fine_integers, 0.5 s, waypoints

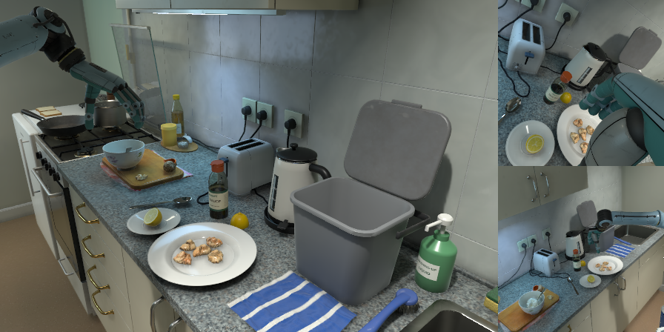R 411 582 329, 2 1 -100, 99 15 2, 105, tips 18 -5 148, 25 117 149, 5 118 149, -15 118 145, -33 119 124. Camera 751 -386 599, 1 93 -38, 100 -1 0
41100,58234,32875,20470,23771,303,10453,1797,-473,14848,2494,11689,14937,476,11832,14907,-1485,11826,14468,-3343,11933,12403

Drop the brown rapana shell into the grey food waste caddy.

43156,76363,22890,14280,27972,1763,10544,1797,-557,14837,2494,11772,14942,476,11690,14907,-1490,11828,14474,-3331,11842,12563
